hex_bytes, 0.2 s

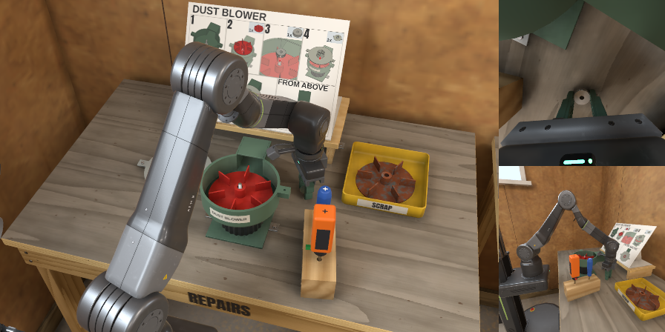R 117 983 904, 0 100 0, -26 0 97, 29. Base. Camera 997, -2 70 71, 100 3 0

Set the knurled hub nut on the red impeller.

8018008007FB7F5800FFF800800800
